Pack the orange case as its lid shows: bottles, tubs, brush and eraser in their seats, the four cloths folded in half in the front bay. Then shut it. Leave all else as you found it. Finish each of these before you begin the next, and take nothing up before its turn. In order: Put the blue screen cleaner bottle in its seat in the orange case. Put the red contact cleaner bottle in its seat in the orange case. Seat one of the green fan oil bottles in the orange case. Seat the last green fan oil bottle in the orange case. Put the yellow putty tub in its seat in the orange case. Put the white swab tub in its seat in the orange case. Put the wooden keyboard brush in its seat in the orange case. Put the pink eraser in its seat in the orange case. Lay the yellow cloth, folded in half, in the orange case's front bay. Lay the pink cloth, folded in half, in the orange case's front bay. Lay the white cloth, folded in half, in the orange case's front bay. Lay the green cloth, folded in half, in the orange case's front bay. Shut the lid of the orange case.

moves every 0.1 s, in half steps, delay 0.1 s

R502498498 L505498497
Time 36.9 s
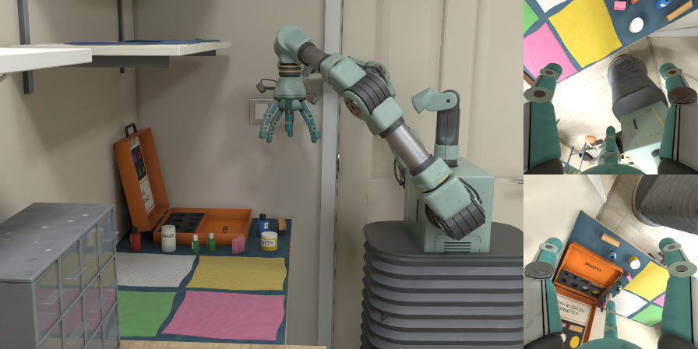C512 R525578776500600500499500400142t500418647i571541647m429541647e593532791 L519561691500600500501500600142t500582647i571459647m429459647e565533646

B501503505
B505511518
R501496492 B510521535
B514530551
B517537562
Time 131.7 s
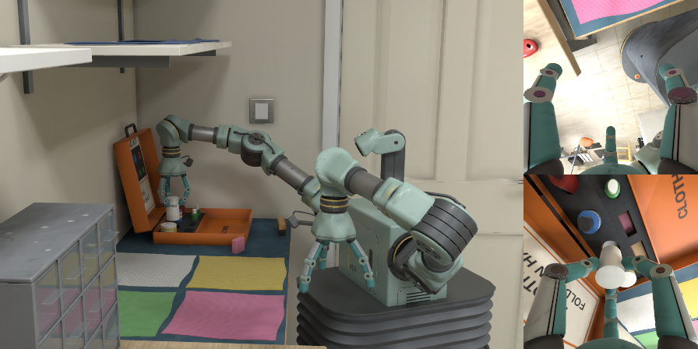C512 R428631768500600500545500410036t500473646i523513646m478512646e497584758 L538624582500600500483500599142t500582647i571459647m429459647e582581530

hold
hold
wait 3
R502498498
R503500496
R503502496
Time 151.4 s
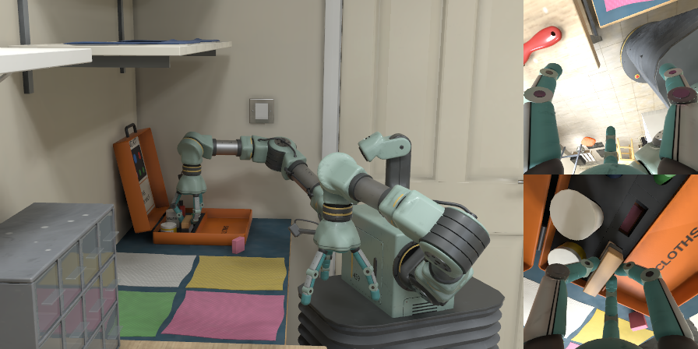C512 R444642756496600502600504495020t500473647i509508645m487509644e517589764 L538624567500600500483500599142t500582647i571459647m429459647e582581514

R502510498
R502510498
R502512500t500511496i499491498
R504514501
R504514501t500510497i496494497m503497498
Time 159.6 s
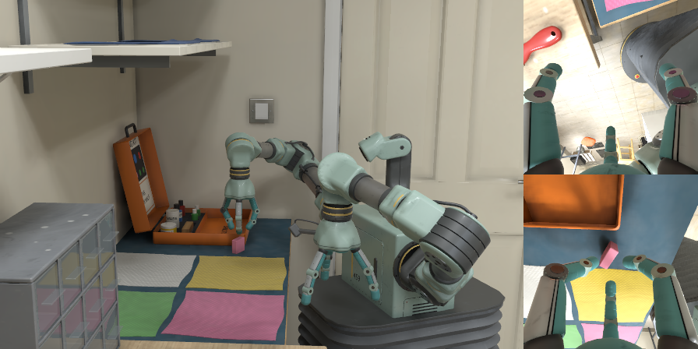C512 R485637722500600500585500448042t500471647i525514647m475515647e530594773 L538624566500600500483500599142t500582647i571459647m429459647e582581514

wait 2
R504500501
R504506499
R504514499
R505522497
R504528499
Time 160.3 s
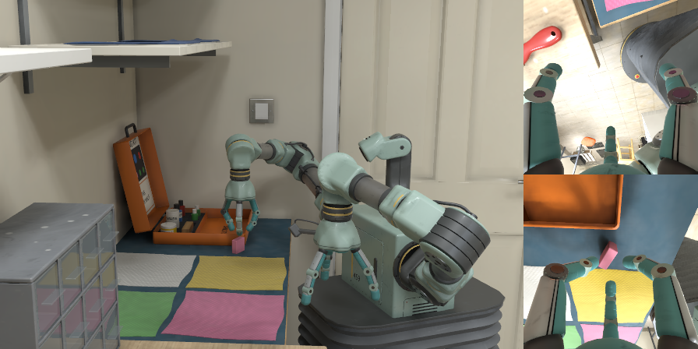C512 R485638721500600500585500448042t500471647i525514647m475515647e530595773 L538624566500600500483500599142t500582647i571459647m429459647e582581514

R504532499
R502532498
R502530498
R502524498
R504518501
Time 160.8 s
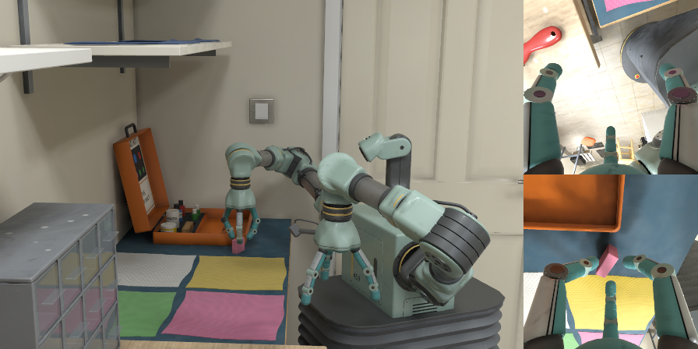C512 R485645721500600500585500448042t500471647i525514647m475515647e529599774 L538624567500600500483500599142t500582647i571459647m429459647e582581514

hold
hold
hold
hold
Rt500505500i495497500m505497500
hold
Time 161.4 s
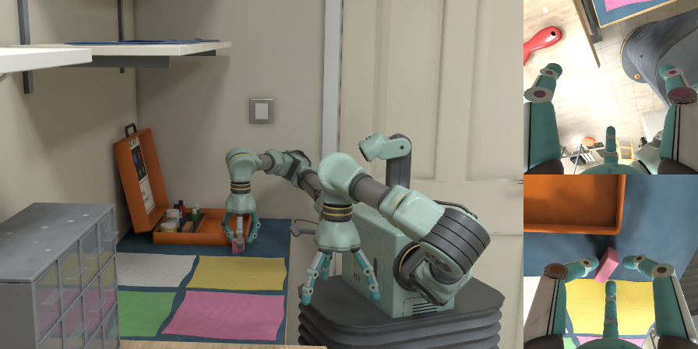C512 R485648721500600500585500448042t500472647i525514647m475515647e528601775 L538624566500600500483500599142t500582647i571459647m429459647e582581514

Rt500505500i495497500
Rt500505500i494497500m505497500
Rt500505500i495497500m505497500
Rt500505500i494497500m505497500
Rt500500499i494497499m505497499
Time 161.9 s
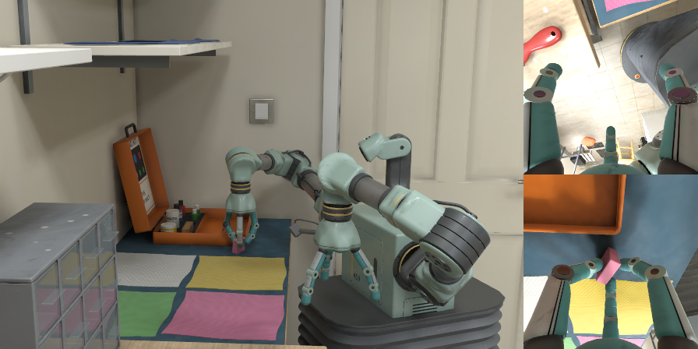C512 R485648721500600500585500448026t500479647i518510648m482511647e528601775 L538624567500600500483500599142t500582647i571459647m429459647e582581514

Ri493496499m501500499
Rt500500499i493496499
Rt500503499i498498498m502498499
Rt500507498i494496496m506496498
Rt500510497i491494494m510494496
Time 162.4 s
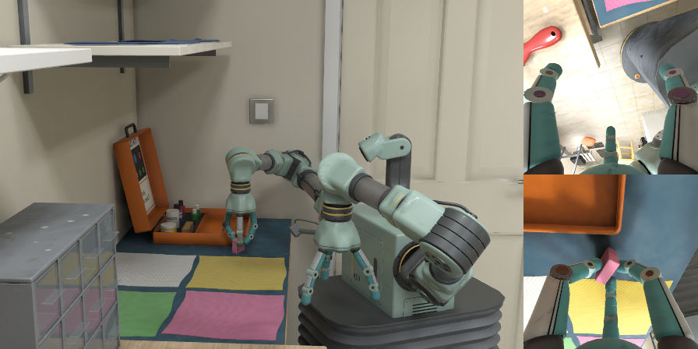C512 R485648721500600500585500448021t500478647i513509647m485509646e528601775 L538624567500600500483500599142t500582647i571459647m429459647e582581514

hold
Ri492493495
Rt500509496i494493496m505495497
Rm504495497
hold
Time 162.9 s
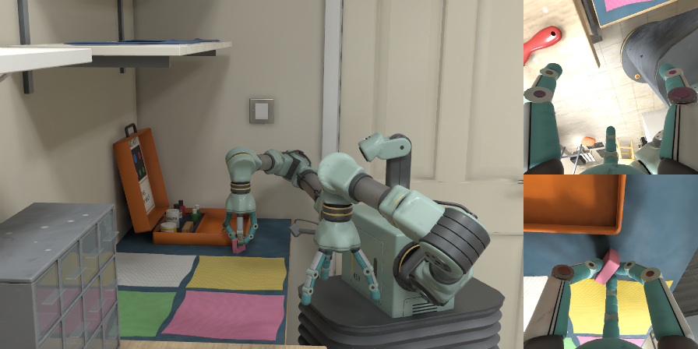C512 R485648721500600500585500448016t500479647i510508645m489508645e528601775 L538624567500600500483500599142t500582647i571459647m429459647e582581514

hold
hold
Ri495492497m503495498
hold
hold
R502488500
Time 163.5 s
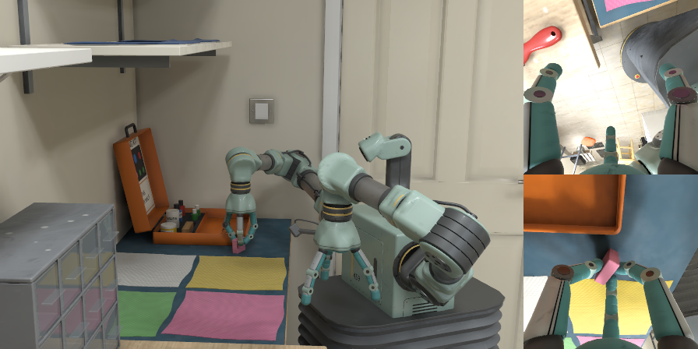C512 R485648721500600500585500448016t500479647i510508646m489508645e528601775 L538624567500600500483500599142t500582647i571459647m429459647e582581514

R502476498
R502456498
R502438500i496492496m503495498
R496426509e511452486
R489426518
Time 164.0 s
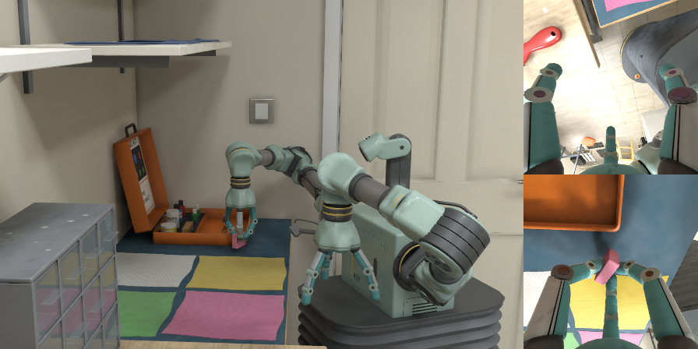C512 R485642721500600500585500448016t500479647i510508646m489508645e529597774 L538624567500600500483500599142t500582647i571459647m429459647e582581514

R478442535500492500500
R467462549500484500500
R459480560500480500500m502495498
R452488567500478500500
R451492569500478500500
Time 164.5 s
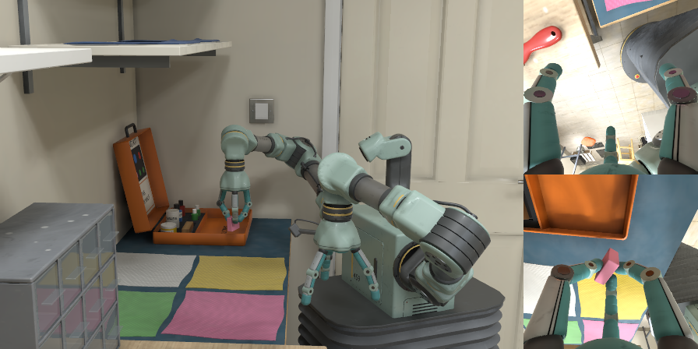C512 R480632728500600499588499453016t500479647i511508646m489508645e532590772 L538624566500600500483500599142t500582647i571459647m429459647e582581514

R451492570500478500500i497492497m501495499
R451494570500480500500
R451494570500480502500
R451492570500480502500e482488487
R451492570502480502500e477486484
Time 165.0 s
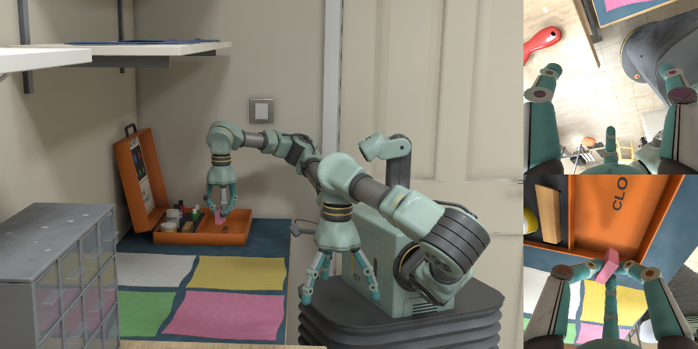C512 R469631743501600498594499467016t500478647i511507646m488507645e532587771 L538624567500600500483500599142t500582647i571459647m429459647e582581514

R451492570502480500500e471486481
R451494569502480500500
R451492569500478500500
R451492569500478502500
R451492569500478502500
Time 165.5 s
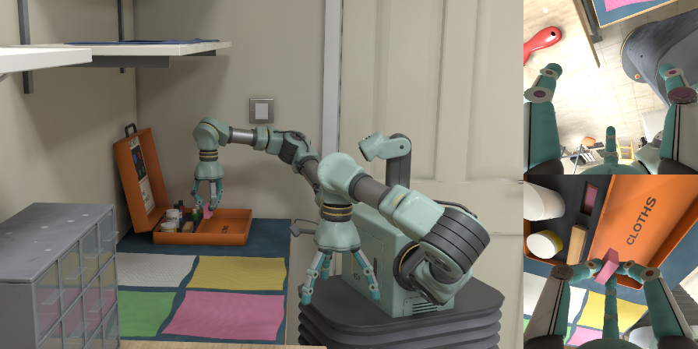C512 R459630757501600498598498481016t500478647i511507646m488507645e527584767 L538624567500600499483500599142t500582647i571459647m429459647e582581514

R454494565500478502500
R457504561502482502500
R460518556502486502500
R468536545
R476548534
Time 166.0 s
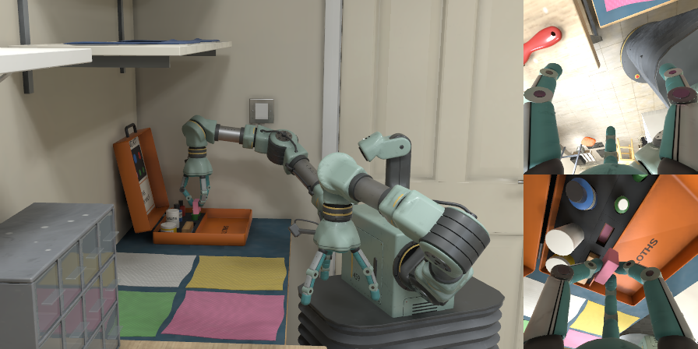C512 R449631770501600498600499495016t500478647i511507646m488507645e517583761 L538624567500600500483500599142t500582647i571459647m429459647e582581514

R486548522500498500500t500510495m500494498
R492536513
R497520506
hold
hold
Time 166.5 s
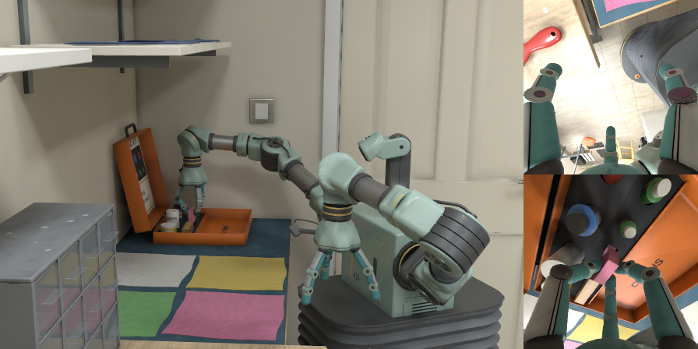C512 R445640776501600498600499497017t500478646i511507645m488507645e512588760 L538624567500600499483500599142t500582647i571459647m429459647e582581514

hold
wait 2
R504498499500498502500
R504500499
R504504499497498504500
R504506499
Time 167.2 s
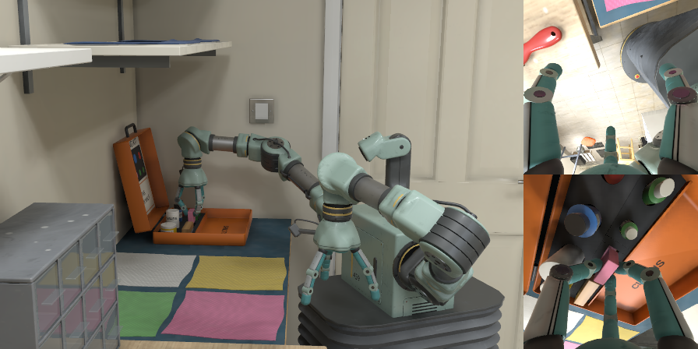C512 R445641776501600498600499498017t500478646i510507645m488507645e513589761 L538624567500600500483500599142t500582647i571459647m429459647e582581514

R504508499
R504508499
R502508498
R502510498
R502510498
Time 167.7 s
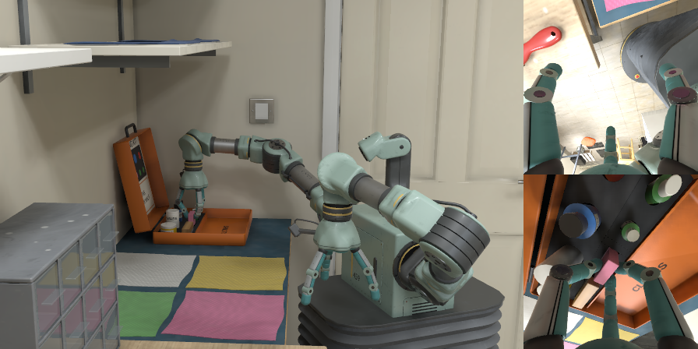C512 R445643776500600497600500498017t500478646i510507645m488507645e514590763 L538624567500600500483500599142t500582647i571459647m429459647e582581514

R504510499
R504508499
R504508499
R502508498
R502506498
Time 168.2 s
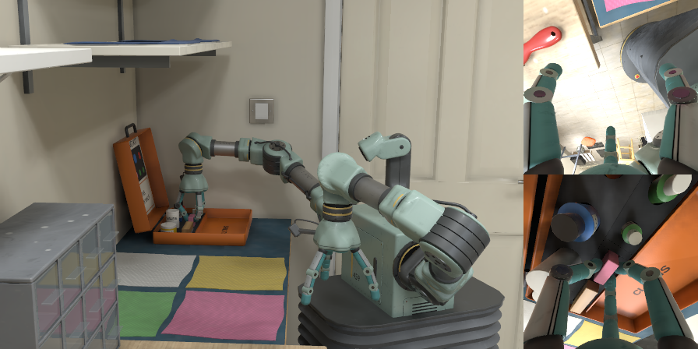C512 R445646776500600497600500498017t500478646i510507645m488507645e514592764 L538624567500600500483500599142t500582647i571459647m429459647e582581514

R502504498
hold
hold
hold
Rt500505498i499496499m500498500
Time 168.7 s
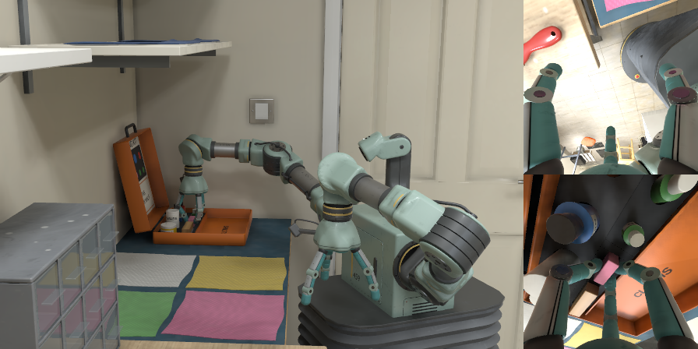C512 R445647776500600497600500498018t500477647i510508646m488507645e514593764 L538624567500600500483500599142t500582647i571459647m429459647e582581514

Rt500500501i499500500m501500500
R504494499t500499500i501501500m499501500
Rt500497500i503501500m497501500
R502492498t500496499i504501500m496502500
R502490498t500495499i510504500m493504500
Rt500497500i509504501m493504501
Rt500501500i508503501
Rm496502501
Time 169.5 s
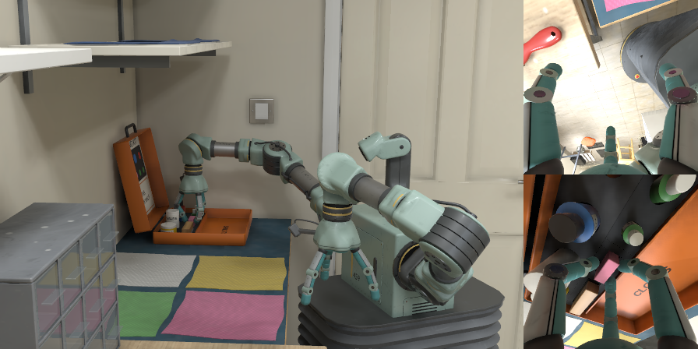C512 R445646775500600497600500498033t500472646i519512646m481511645e514592764 L538624567500600500483500599142t500582647i571459647m429459647e582581514

hold
hold
R502494498 L502496498
R502484498e496496499 L502486498e498488500
R504470499e496480499 L502472498e498474500
R504454499e496464499 L502456498e498458502
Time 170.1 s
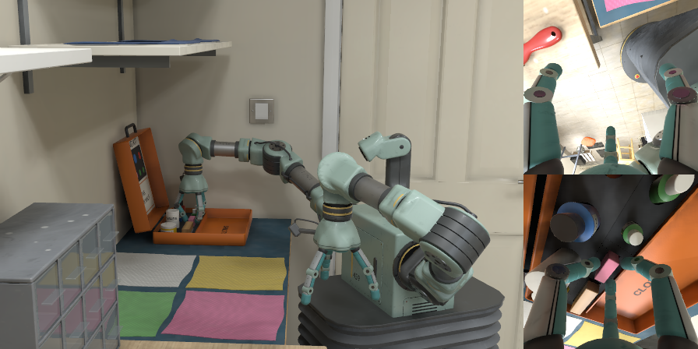C512 R445645775500600497600500498035t500474646i522513646m478513646e514592764 L538623567500600500483500599142t500582647i571459647m429459647e582581514

R504442499e495450495 L504442499e498448502
R504434499e495444495 L504436499e497444504
R502436498e495444495 L502438498e498444502
R502440498e495444495 L502444500e498444502
R502444498e494446497 L502446500e498446502
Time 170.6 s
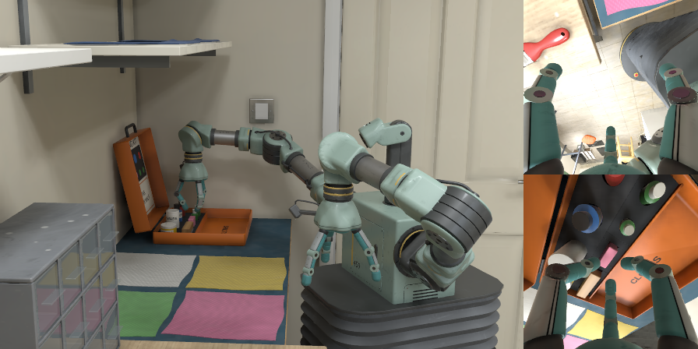C512 R445635776500600497600500498035t500474646i522513646m478513646e514582763 L538612566500600500483500599142t500582647i571459647m429459647e582571515

R502444498e494446497 L502444500e498446502
R504446499e496448497 L502446498e496448499
R504444499e496448497 L502446498e496448499
R504444499e496448497 L504448499e496450499
R502446498e494450497 L504448499e498450500
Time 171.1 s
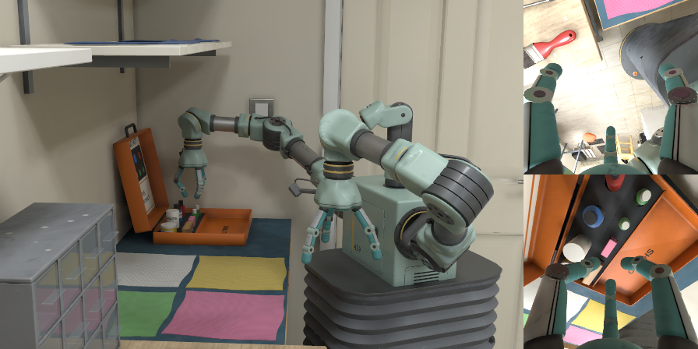C512 R445624776500600497600500498035t500474646i522513646m478513646e514571763 L538602567500600499483500599142t500582647i571459647m429459647e582560515

R502446498e494450497 L504450499e498450500
R502448498e494450497 L502448498e498450500
R504446499e496450497 L502448498e498450500
R504448499e496450497 L502448498e496450499
R504450499e496452499 L502454498e496452499
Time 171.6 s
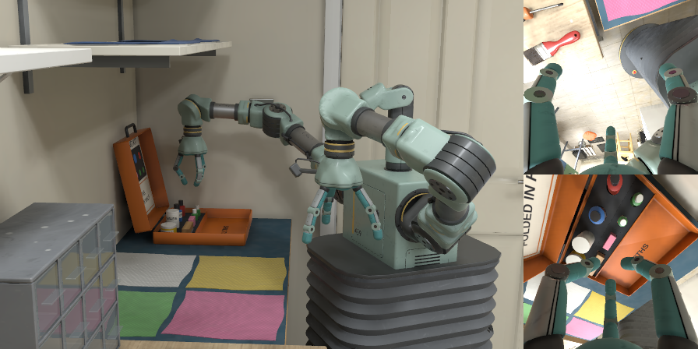C512 R445613776500600497600500498035t500474646i522513646m478513646e514561763 L538591567500600500483500599142t500582647i571459647m429459647e582549515

R504460499e498458502 L502462498e494456497
Re500472502
hold
L504496499
R502494498
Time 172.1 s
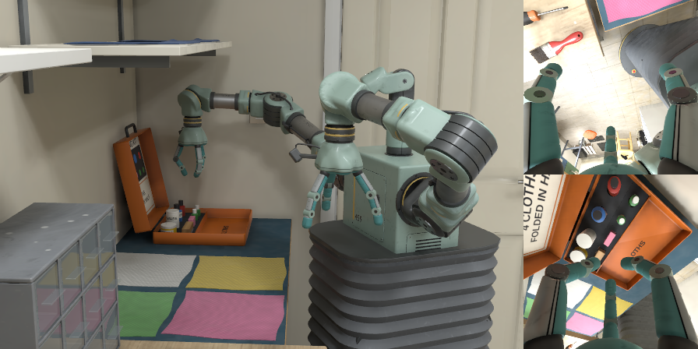C512 R445607776500600497600500498035t500474646i522513646m478513646e515553764 L538585567500600499483500599142t500582647i571459647m429459647e582542514

hold
hold
hold
hold
R506496499
R508496501
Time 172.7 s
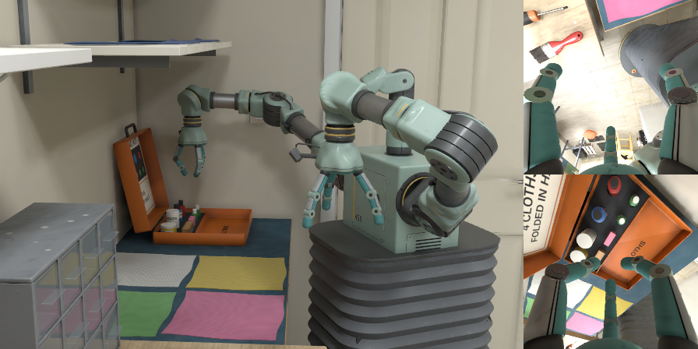C512 R445607776500600497600500498035t500474646i522513646m478513646e514553764 L538585567500600500483500599142t500582647i571459647m429459647e582542514

R512498502500502500500
R516498503
R522500504498504498500
R526500505
R530502505496504497500
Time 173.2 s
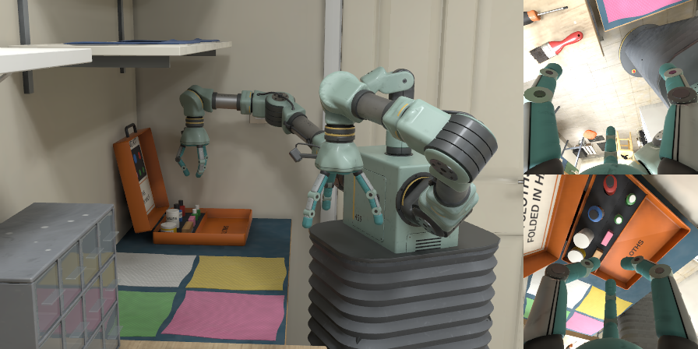C512 R447607776500600496600500497035t500474646i522513646m478513646e516554765 L538584567500600500483500599142t500582647i571459647m429459647e582542514

R533504506496506497500
R538508505495506495500
R540510505495506495500
R542514501495506495500
R545518498495506495500
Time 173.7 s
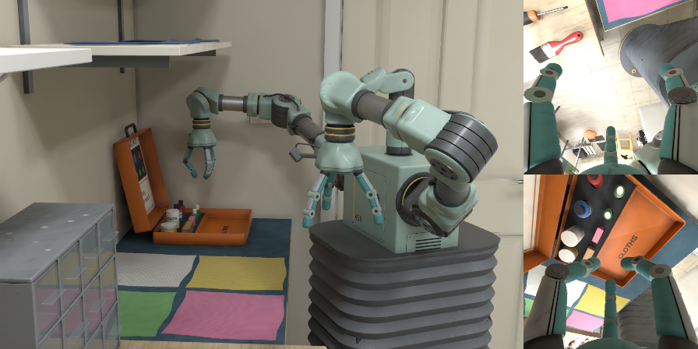C512 R454609778503600493600497493035t500474646i522513646m478513646e522556770 L538584567500600500483500599142t500582647i571459647m429459647e582542514

R546522494493506493500
R547526488491504492500e529516519
R546530484491504492500e527524521
R545534477491502492500
R544536469489500492500
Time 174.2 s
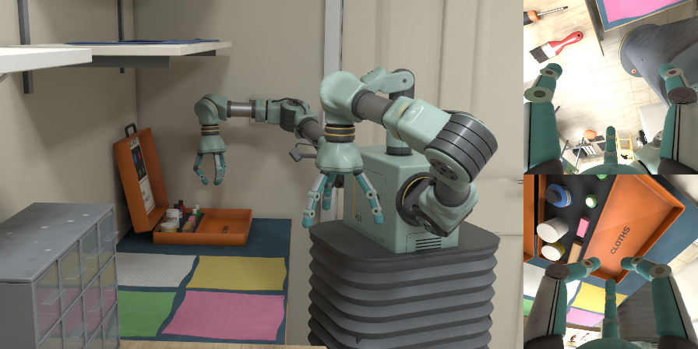C512 R463616775507599487599492490035t500474646i522513646m478513646e529561775 L538584567500600500483500599142t500582647i571459647m429459647e582542514

R541538463489498492500e521540520
R539538454489498492500e519542518
R536540447489496492500e513550517
R533538441491494492500e508550514
R530536434491492492500e502550511
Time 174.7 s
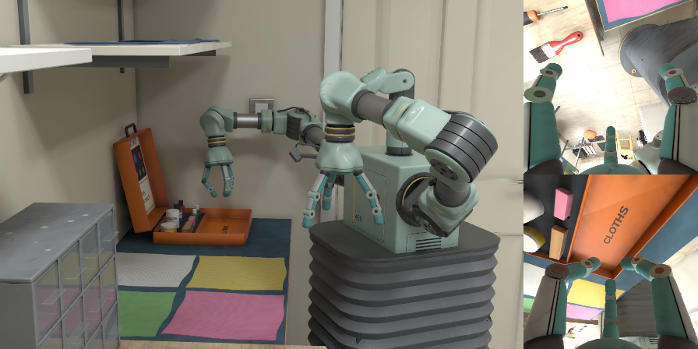C512 R470623767512597480599486492035t500474646i522513646m478513646e533568778 L538584567500600500483500599142t500582647i571459647m429459647e582542514

R527532428491488492500e497552508
R524528421491486494500e489550504
R521524418492484497500e485554503
R519518416494484497500e480548498
R517512414496482497500e472542495
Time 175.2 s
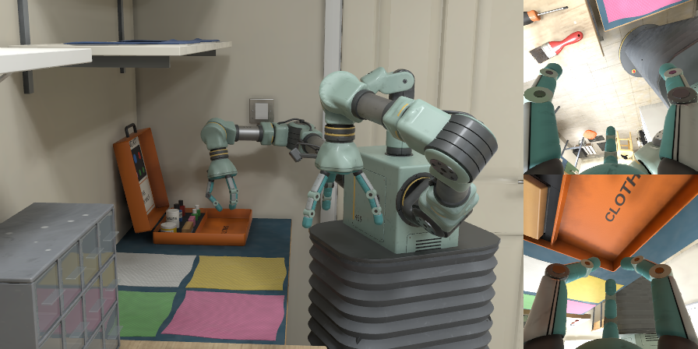C512 R475630752518595476598482501035t500474646i522513646m478513646e533578780 L538584567500600500483500599142t500582647i571459647m429459647e582542514

R516508411500480498500e467536490
R515502413502480500500e466532488
R517496416504478503500
R516492420503478505500
R518488424505478505500e460522485
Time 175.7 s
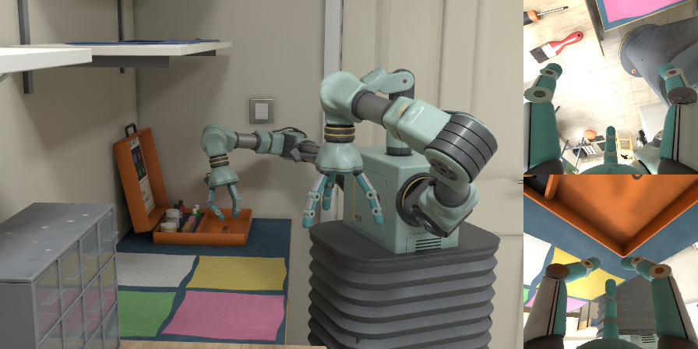C512 R477632735521596480597482515035t500474646i522513646m478513646e528585779 L538584566500600500483500599142t500582647i571459647m429459647e582542514

R517484430507480507500e463508481 Le496498497
R518482434509480508500e463500481 Le496500497
R517480440510480510500e463494481 Le496504499
R519476440510480510500e461492477
R519474449512480512500e463486479 Le498504500
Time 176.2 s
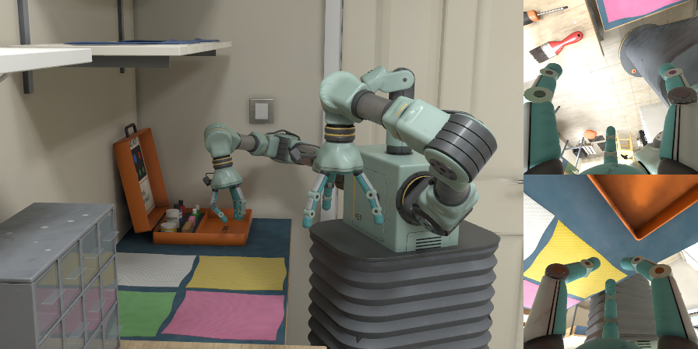C512 R480629722519597488595485528035t500474646i522513646m478513646e521587775 L538585567500600500483500599142t500582647i571459647m429459647e582542514

R520474457512484512500e469482478
R518476465512484512500e471482481
R517476471512486510500e475478483
R516478477512488510500e477478484
R516480480512490510500e480478486
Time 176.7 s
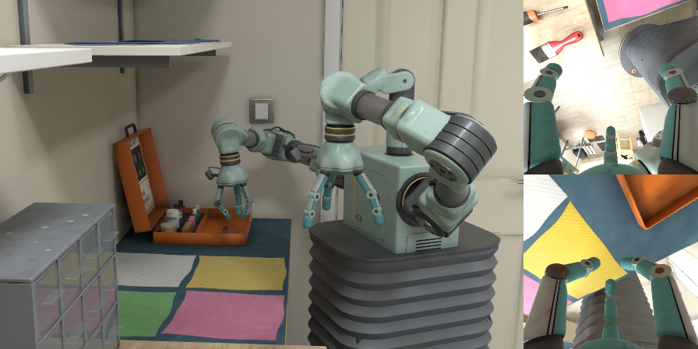C512 R483625714512599499592490538035t500474646i522513646m478513646e515584772 L538584566500600500483500599142t500582647i571459647m429459647e582542514

R515482484510490510500e484478487
R513482486510492510500e484478487
R512484490508492510500e488478488
R512486492509494508500
R509488494507496507500
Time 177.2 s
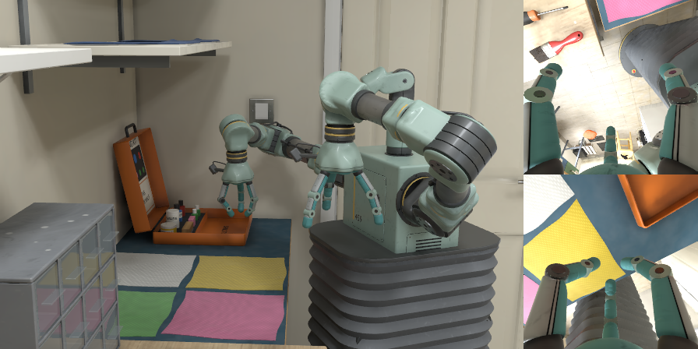C512 R485622711504600507590493543035t500474646i522513646m478513646e511578769 L538584566500600500483500599142t500582647i571459647m429459647e582542514

R509488495505496505500
R507490497503498505500
R504494499504498503500
hold
hold
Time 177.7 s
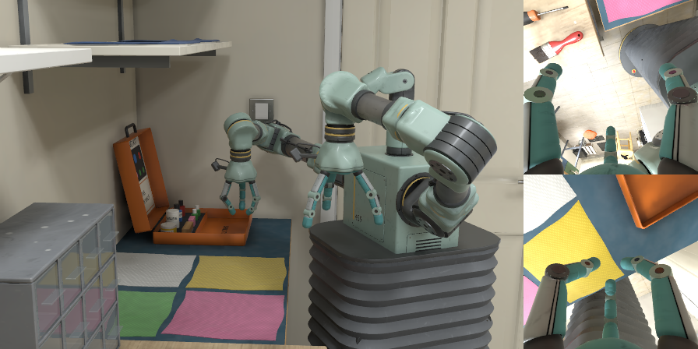C512 R486620711501599510589495545035t500474646i522513646m478513646e510577768 L538584566500600500483500599142t500582647i571459647m429459647e582542514

hold
R502496498
R503496494 B500499499
R502496490500498500500 B500499497
R499498486 B500498494
R497498481500496500500 B500497492
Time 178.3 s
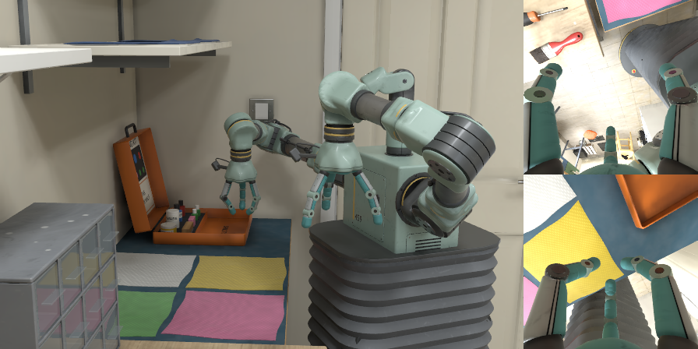C512 R486620711501599511589494545035t500474646i522513646m478513646e510577768 L537584567500600500484500599142t500582647i571459647m429459647e581542514

R496498475500496500500 B500496491
R495498471500494500500 B500495489
R494498464500494500500 B501494487
R493498460498492502500 B501493486
R490498454498492502500e464480465 B500493484
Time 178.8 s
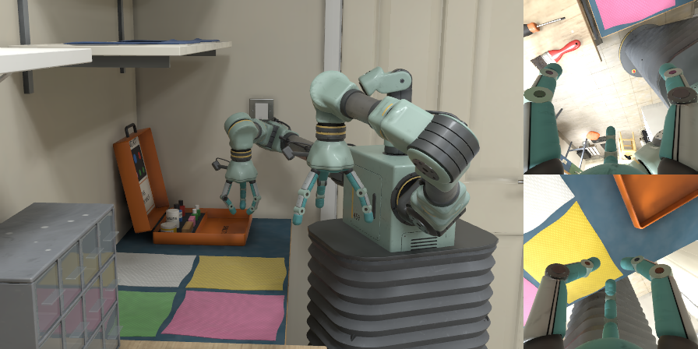C512 R486620711501599511589494544035t500474646i522513646m478513646e508575770 L533584572500600500488500599142t500582647i571459647m429459647e574542518

R491498450500492500500e458482462 B500492482
R491496446500490500500 B500492481
R490498443500490500500 B500491480
R489498439500488500500 B500491479
R487498435500488500500 B501490478
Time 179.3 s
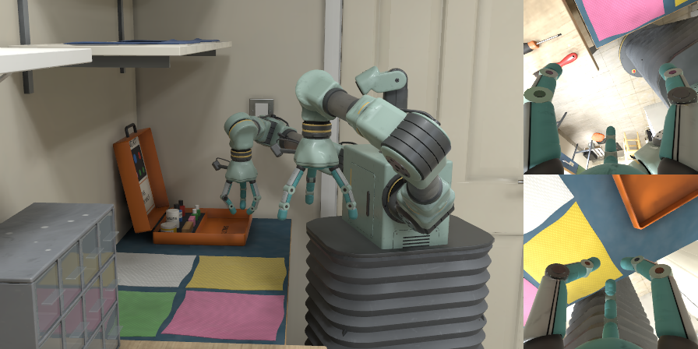C512 R487620712501599511590494544035t500474646i522513646m478513646e507572772 L527585580500600500495500600142t500582647i571459647m429459647e565542522

R488498433500488500500 B501490477
R486498430498488500500 B500490476
R486498428498488502500 B500489475
R488496429498488502500 B501489475
R488498429500488500500 B501489476
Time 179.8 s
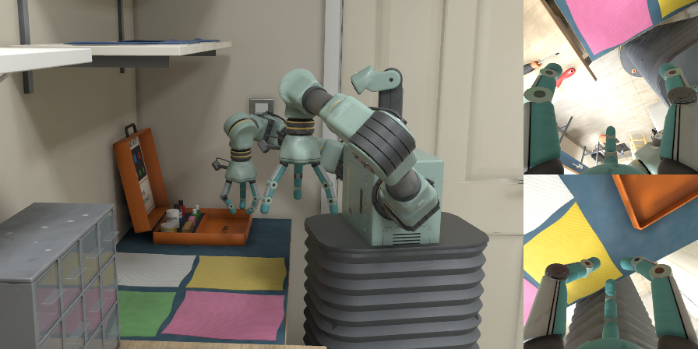C512 R487620712501599511590495544035t500474646i522513646m478513646e504570773 L519584592500600500504500600142t500582647i571459647m429459647e550542531

R484498428500488500500 B500489476
R485498426500486500500 B500489475
R488498429500486500500 B500490475
R488498429500488500500 B500490476
R488498431500488500500 B500490477
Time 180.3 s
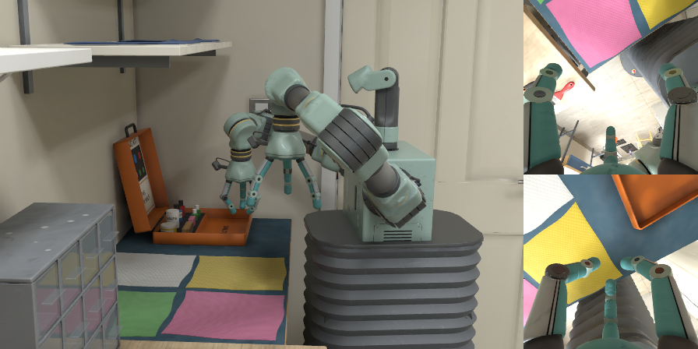C512 R486620712501599511590494544035t500474646i522513646m478513646e503568773 L513584603500600500513500599142t500582647i571459647m429459647e540542539

R488496433498488502500 B501490478
R487498437498488502500 B501491479
R489498439498490502500 B500491480
R490498443500490500500 B500491481
R493496448500490500500 B501492482
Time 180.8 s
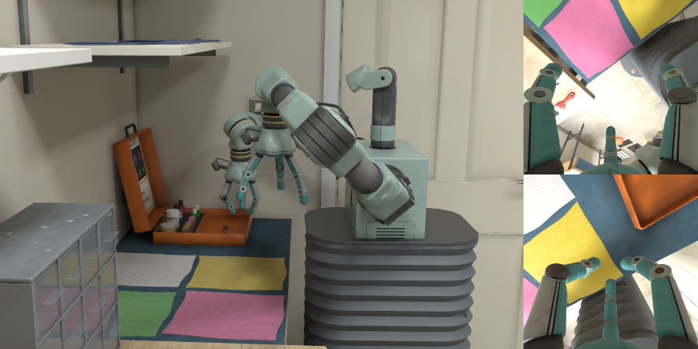C512 R486620711501599510590495544035t500474646i522513646m478513646e503567773 L507585613500600500520500598142t500582647i571459647m429459647e530542548

R492498452500492500500 B501493484
R490498455500492500500 B500494485
R491498458500492500500 B500494487
R496498465 B500495489
R497498471500494502500 B500496491
